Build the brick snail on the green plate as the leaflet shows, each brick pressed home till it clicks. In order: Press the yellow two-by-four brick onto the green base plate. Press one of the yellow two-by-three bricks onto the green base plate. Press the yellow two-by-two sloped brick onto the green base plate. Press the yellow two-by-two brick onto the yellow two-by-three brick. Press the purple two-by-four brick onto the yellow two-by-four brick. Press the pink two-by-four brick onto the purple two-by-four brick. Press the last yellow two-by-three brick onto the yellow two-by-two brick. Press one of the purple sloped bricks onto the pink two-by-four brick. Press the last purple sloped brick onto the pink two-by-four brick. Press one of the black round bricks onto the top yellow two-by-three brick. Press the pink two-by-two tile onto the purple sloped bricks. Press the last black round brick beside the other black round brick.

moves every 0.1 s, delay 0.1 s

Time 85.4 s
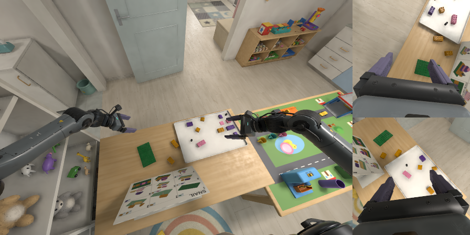C560 R568651318438574525525489596094e644594234 L429667334549583526552496414094e382574248

hold
B500499504
B499497513
B497494527
B496492540
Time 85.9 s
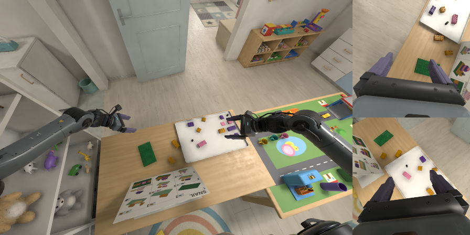C560 R566651319437574523523489597094e644594237 L426667332549583528554496416094e382574244

B495489551
B495487560
B494485567
B494484572
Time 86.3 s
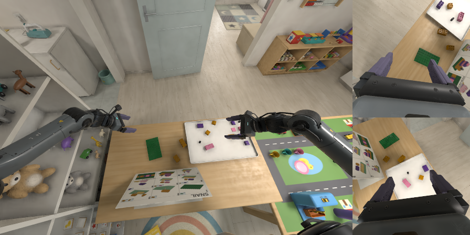C560 R563651320436574521519489598094e645594241 L423667327548583530557497418094e382574238

B493484574
B494484574
B494485571
B494486565
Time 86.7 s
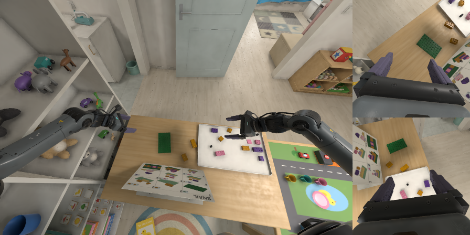C561 R569650320436574521520489597094e650592237 L429665329548583529556497417094e388572244

B495488557
B496490547
B497492536
B498495523
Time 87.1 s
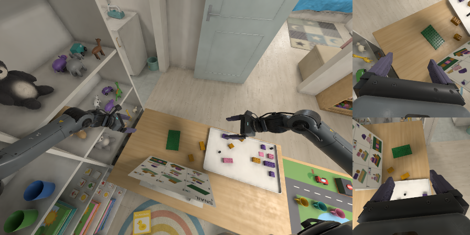C560 R569648320437574522521489597094e649591240 L429664329548583529555497417094e386571241

B499498510
hold
hold
hold
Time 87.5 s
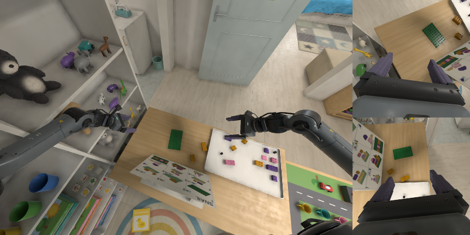C560 R571648318437574524524489597094e649591236 L432664331549583527553496415094e387571245

hold
R498502500499501500500
R497504499498502500500
R495505498497502500500e498504503
R493507498496503500500e497507504
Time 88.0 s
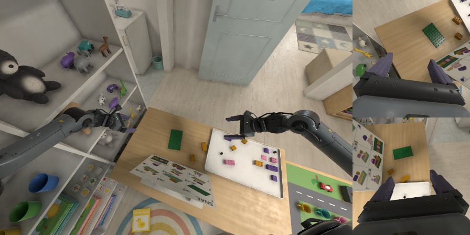C560 R570649318438575523525491596094e648591237 L432664331549583527553496415094e387571244

R491509498496505501500
R490510497495505501500
R488512496493506500500e497505507
R486512496493507500500
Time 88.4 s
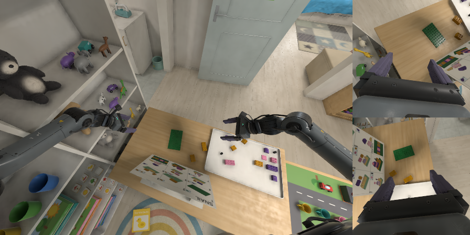C560 R566653317439576522532499595094e647594239 L432664331549583527553496415094e387571244

R484514495493507500500
R484515494492507500500
R482515494491508500500e494507512
R481515493491509499500e494505513
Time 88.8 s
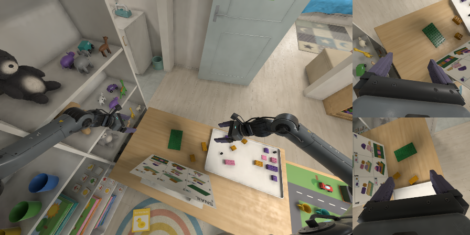C560 R559660315441578519542510590094e645597244 L432664331549583527553496415094e387571244

R481515493492509498500e493505514
R480515492492509498500e493505514
R480515491491510498500e493504515
R481515490492510498500e492503516
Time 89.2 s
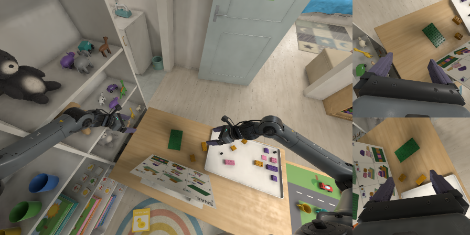C560 R550667311445582517555520581094e641600250 L432664331549583527553496415094e387571244

R482514490493510497500e491502517
R484514490493510496500e491501518
R487513491494510495500e491499519
R490513491494510495500e491498519
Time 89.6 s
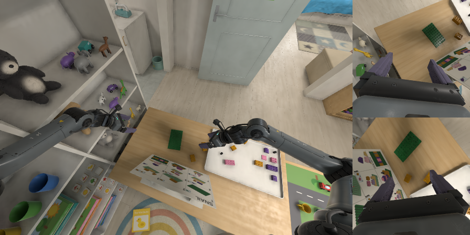C560 R543673307452587515568525569094e637600258 L431664331549583527553496415094e387571244

R492512491495510495500e491496518
R494511492497511494500e491495518
R498510493498511494500e491494517
R501510494498510494500e492492517
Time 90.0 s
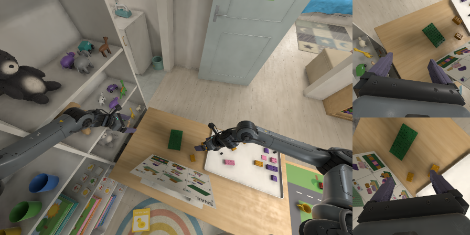C560 R540678303462591517580523555094e633598266 L432664331549583527553496415094e387571244

R504509496499510494500e492491516
R506508498500510494500e493491515
R509507498501510494500e494490514
R511505499502510494500e494489513
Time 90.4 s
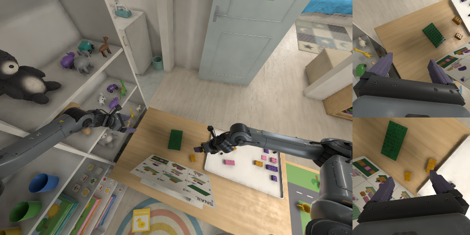C560 R542682302474594521590516542094e630594272 L432664331549583527553496415094e387571244

R511504501502509495500e494488512
R512504502502508495500e495489511
R513503502502508496500e497490508
R513502502502507496500e497491507
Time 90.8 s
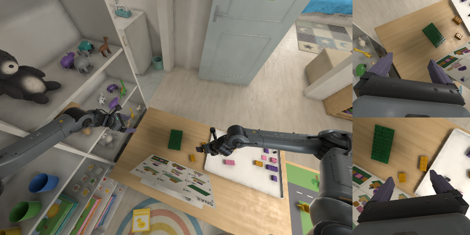C560 R547684302484595527595507529094e628589277 L432664331549583527553496415094e387571244

R512501503503506496500e497491507
R510501503503505497500e497492506
R509501502502505498500e498493505
R508500502501504498500e497495504
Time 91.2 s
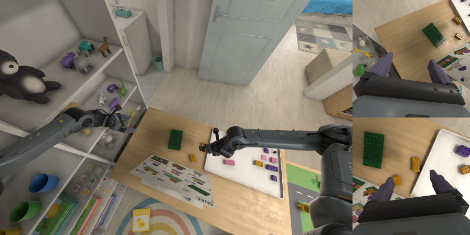C560 R552685303491594532598502521094e627586279 L432664331549583527553496415094e387571244

R505499501501502499500e499495502
R503500501501501499500
hold
hold
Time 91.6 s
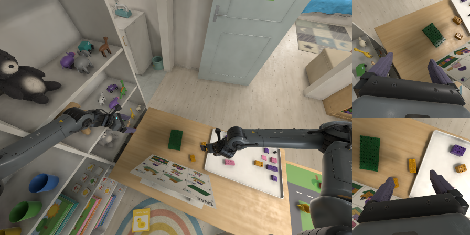C560 R554685304494594534598500517094e627584280 L432664331549583527553496415094e387571244

hold
R500506506500501500460
R499513513499503500460
R499522518499504500460
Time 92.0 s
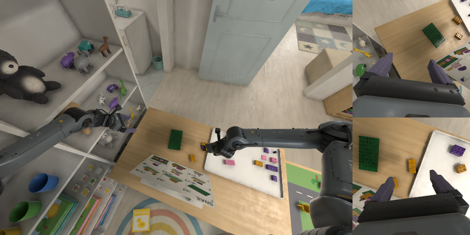C560 R554686306495594534599500516094e625586281 L432664331549583527553496415094e387571244

R498530519499505500500
R499533515499505500460
R499531511499504500469
R500524507
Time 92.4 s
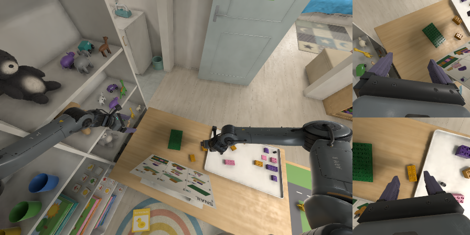C560 R553699313497595532600500509050e619592284 L431664331549583527553496415094e387571244

R500516503500501500500
R501509501
hold
R500501500
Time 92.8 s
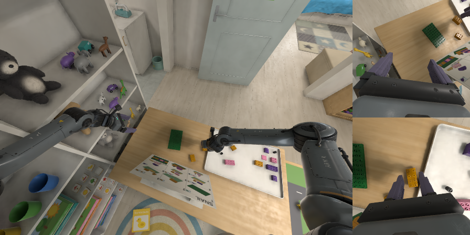C560 R553706314498595532600500508040e617594284 L431664331549583527553496415094e387571244

hold
hold
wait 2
R499507500
R498516500
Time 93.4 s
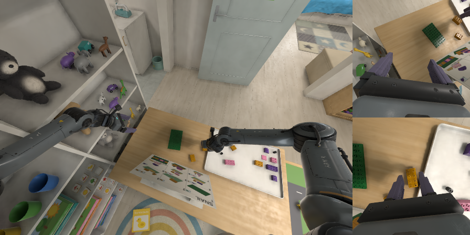C560 R553706314498595532600500508040e617595284 L432664331549583527553496415094e387571244

R498521499
R498521499
R500517500e492507502
R500512500e494504502
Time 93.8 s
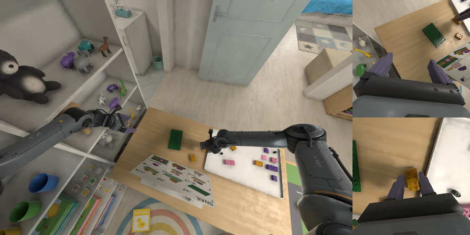C560 R553714314498595532600500508040e614599284 L432664331549583527553496415094e387571244

R500506501
hold
hold
R500500500500501500460
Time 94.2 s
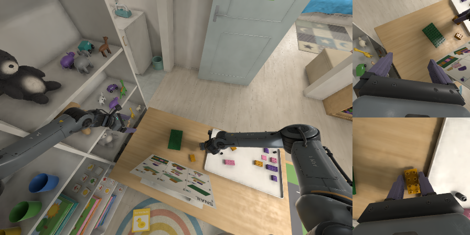C560 R553717314498595532600500508040e612600285 L432664331549583527553496415094e387571244

hold
hold
hold
hold
